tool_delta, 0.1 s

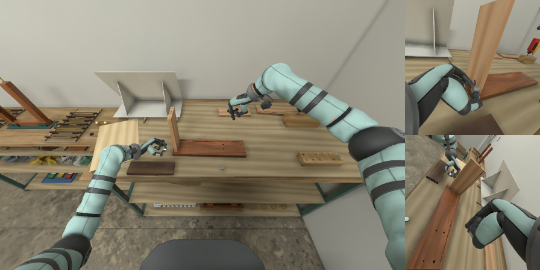R 130 367 448, 2 100 -1, -91 2 41, 0, tips 17 37 67, 14 40 104, 5 37 62. L -165 511 393, 85 53 -6, -9 4 -100, 4, tips 14 -27 90, 15 -48 91, 5 -38 53. Base. Head 0 42. Camera 586, 0 72 69, 100 0 0

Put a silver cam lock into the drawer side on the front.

R500500500500500500500t500501500i500500500m500500500 L483473492503517495496t502494497i501505498m500500500 B500500500
